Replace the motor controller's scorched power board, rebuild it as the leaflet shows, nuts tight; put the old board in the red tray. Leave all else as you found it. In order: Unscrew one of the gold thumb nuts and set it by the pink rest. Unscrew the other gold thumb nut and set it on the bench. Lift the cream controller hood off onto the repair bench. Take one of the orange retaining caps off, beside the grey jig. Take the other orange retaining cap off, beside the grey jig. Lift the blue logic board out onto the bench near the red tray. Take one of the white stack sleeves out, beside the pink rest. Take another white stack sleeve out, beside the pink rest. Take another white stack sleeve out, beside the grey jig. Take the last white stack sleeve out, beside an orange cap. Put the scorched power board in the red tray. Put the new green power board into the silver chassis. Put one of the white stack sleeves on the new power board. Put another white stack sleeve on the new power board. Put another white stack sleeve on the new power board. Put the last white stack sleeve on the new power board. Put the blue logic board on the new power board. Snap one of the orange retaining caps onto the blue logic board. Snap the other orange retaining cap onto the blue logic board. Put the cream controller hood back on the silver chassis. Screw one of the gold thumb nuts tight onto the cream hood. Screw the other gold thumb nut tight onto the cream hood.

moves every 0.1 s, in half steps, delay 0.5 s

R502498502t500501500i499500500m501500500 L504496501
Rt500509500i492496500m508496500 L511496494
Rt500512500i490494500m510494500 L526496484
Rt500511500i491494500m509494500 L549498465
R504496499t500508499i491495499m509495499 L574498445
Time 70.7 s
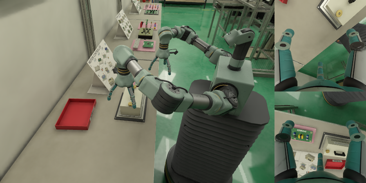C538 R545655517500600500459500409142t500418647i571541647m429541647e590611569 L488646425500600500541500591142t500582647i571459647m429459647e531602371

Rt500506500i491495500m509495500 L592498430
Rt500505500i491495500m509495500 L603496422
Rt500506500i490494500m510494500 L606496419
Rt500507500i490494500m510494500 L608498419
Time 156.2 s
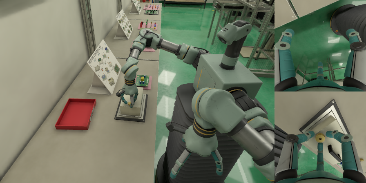C538 R493680453500600500483500599037t500473646i523513646m477514647e517601517 L547630328500600500493500600142t500582647i571459647m429459647e598601289

R502498502500640500500
R503498504500642500500
R503498504500642500500
R502498502500640502500
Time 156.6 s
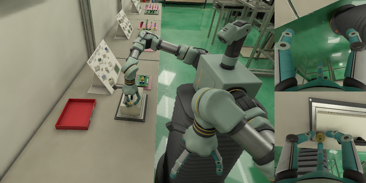C538 R493680453500600500561500580037t500473646i523513646m477514647e517604518 L547630328500600500493500600142t500582647i571459647m429459647e598601289

R502498502500640500500
R502498502500640500500
R502498502498640500500
R502498502500640500500
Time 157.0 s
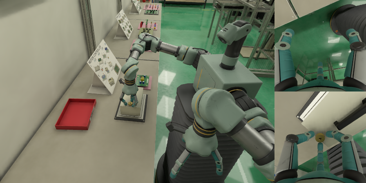C538 R493680453500600500599500510037t500473646i523513646m477514647e516608519 L547630328500600500493500600142t500582647i571459647m429459647e598601289

R502498502500640500500
R500498502500642500500
R502498502500634500500
R502498502500596500500
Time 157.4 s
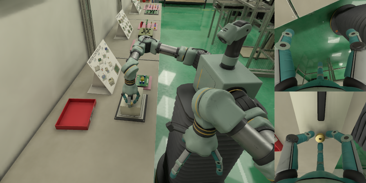C538 R493680453500600500575500434037t500473646i523513646m477514647e516612520 L547630328500600500493500600142t500582647i571459647m429459647e598601289

hold
hold
hold
R502498502500500502500
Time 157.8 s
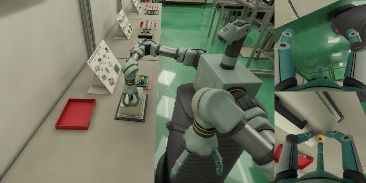C538 R493680453500600500503500400037t500473646i523513646m477514647e516617520 L547630328500600500493500600142t500582647i571459647m429459647e598601289

hold
hold
hold
Rt500508500i493496500m504497500
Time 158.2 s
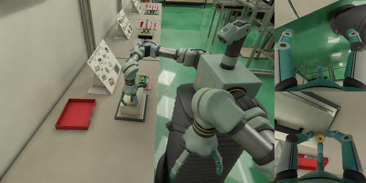C538 R493680453500600500472500404037t500473646i523513646m477514647e516620520 L547630328500600500493500600142t500582647i571459647m429459647e598601289

Rt500509500i492495500
Rt500504500i496498500m504497500
Rt500501500i497498500m504498500
Rt500499500i501500500m504498500
Rt500507497i492495496m508496496
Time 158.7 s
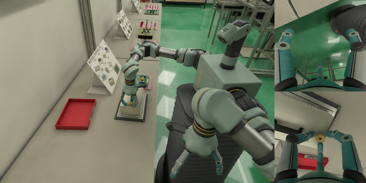C538 R493680453500600500472500404037t500473646i523513646m477514647e516620520 L547630328500600500493500600142t500582647i571459647m429459647e598601289

Rt500512495i485492492m513492493
Rt500513495i484491492m513492493
R503496504500476500500t500514494i482490490m515491491
R502496502500432500500t500516492i480489488m518489489
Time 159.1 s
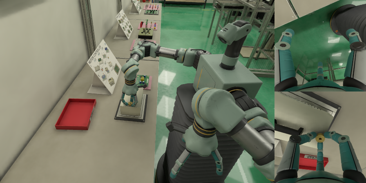C538 R493680453500600500472500404025t500479647i517510647m482510647e516620520 L547630328500600500493500600142t500582647i571459647m429459647e598601289

R500496502500392500500
R500496502500368500500i482487489m519491489
R500496502500362500500t500515493
R500496502500358500500t500517492i480485487m522490487
R500496502500358500500t500519490i477484484m525488485
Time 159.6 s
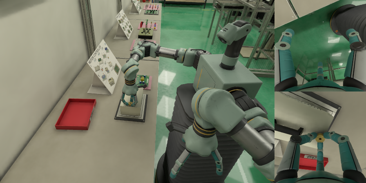C538 R493680453500600500474500403021t500482646i516509646m483509646e516620520 L547630328500600500493500600142t500582647i571459647m429459647e598601289

R502496502500358500500t500521488i475483481m527487482
R502496502500360500500
R502496502500360500500
R502496502500358500500i475482482
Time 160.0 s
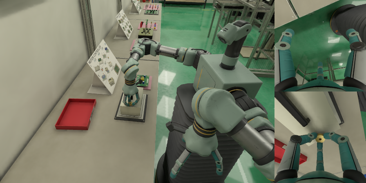C538 R493680454500600500541500409020t500482646i515510646m483508646e516616520 L547630328500600500493500600142t500582647i571459647m429459647e598601289

R502496502500358500500
R502496502500358500500
R504496501500360500500
R502496502500360500500
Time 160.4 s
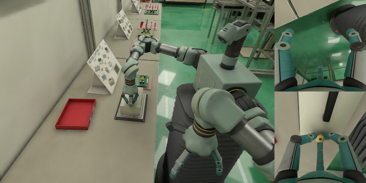C538 R493681454500600500595500468020t500482646i515510645m483509646e516611519 L547630328500600500493500600142t500582647i571459647m429459647e598601289

R504496501500358500500
R502496502500358500500
R503496504500358500500
R503496504500360500500
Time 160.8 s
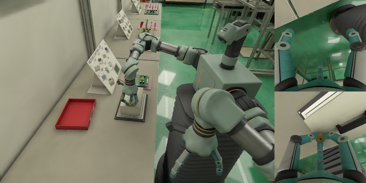C538 R493681453500600500588500547020t500483645i515510645m484509645e517607519 L547630328500600500493500600142t500582647i571459647m429459647e598601289

R503496504500360500500
R503496504500360500500
R503496504500358500500
R503496504500358500500
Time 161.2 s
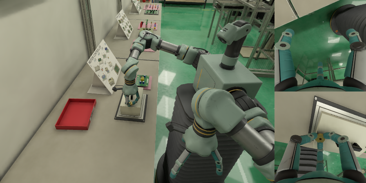C538 R493680453500600500525500597020t500483645i515509646m484509645e517604518 L547630328500600500493500600142t500582647i571459647m429459647e598601289

R502498502500358500500
R502498502500360500500
R500498502500360500500
R501496504500384500500
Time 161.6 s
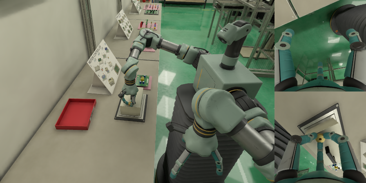C538 R493680453500600500447500585020t500482646i515509646m484509645e517601517 L547630328500600500493500600142t500582647i571459647m429459647e598601289

R502492502500426500500
R502490502
hold
Rt500515492i481486487m520490488
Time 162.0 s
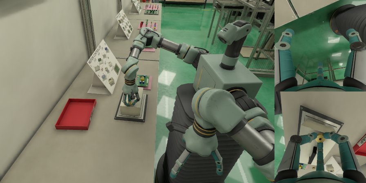C538 R493680453500600500402500518020t500482645i515509646m484509645e518599516 L547630328500600500493500600142t500582647i571459647m429459647e598601289

Rt500514493i482487489m518491490
hold
Rt500515493i482487489
R502496502
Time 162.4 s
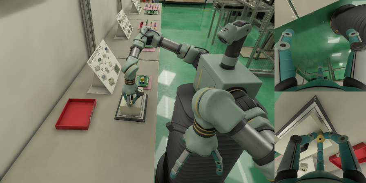C538 R493680453500600500406500467020t500482645i515509646m484509645e518597515 L547630328500600500493500600142t500582647i571459647m429459647e598601289

R503486504
R502472502
R501456492500508500500
R501448480500518500500
